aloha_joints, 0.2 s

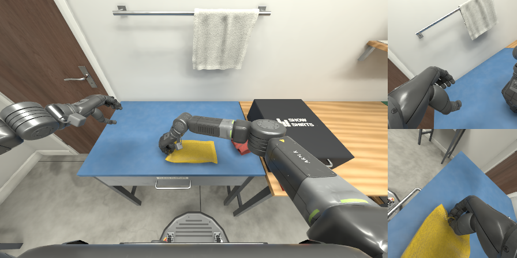R joints 71 4 -94 69 88 -51 -29, 435 125 178, 0 -12 -99, -1 99 -12, 0, tips 16 46 121, 21 57 125, 4 55 124, -13 51 122, -27 54 109. L joints 76 89 -77 126 56 -31 47, 458 312 424, 38 -24 -89, -89 15 -42, 46, tips 15 -16 125, 21 -77 126, 4 -78 126, -12 -78 122, -28 -80 110. Torso joints 341. Base. Head 0 48. Camera 75 3 772, 66 0 -75, 0 -100 0
[1.320, 1.553, -1.345, 2.192, 0.979, -0.542, 0.826, 0.48, 0.015, -0.016, 0.125, 0.021, -0.077, 0.126, 0.004, -0.078, 0.126, -0.012, -0.078, 0.122, -0.028, -0.080, 0.110, 1.235, 0.062, -1.636, 1.200, 1.529, -0.893, -0.507, 0.00, 0.016, 0.046, 0.121, 0.021, 0.057, 0.125, 0.004, 0.055, 0.124, -0.013, 0.051, 0.122, -0.027, 0.054, 0.109, 0.341, 0.000, 0.000, 0.000, -0.002, 0.838]

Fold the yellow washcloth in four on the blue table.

[1.320, 1.553, -1.344, 2.192, 0.980, -0.543, 0.826, 0.48, 0.015, -0.016, 0.125, 0.021, -0.078, 0.126, 0.004, -0.078, 0.126, -0.012, -0.078, 0.122, -0.028, -0.080, 0.110, 1.238, 0.068, -1.637, 1.208, 1.527, -0.898, -0.503, 0.00, 0.019, 0.067, 0.110, 0.020, 0.039, 0.118, 0.005, 0.048, 0.121, -0.013, 0.052, 0.122, -0.027, 0.053, 0.109, 0.341, 0.000, 0.000, 0.000, -0.002, 0.838]
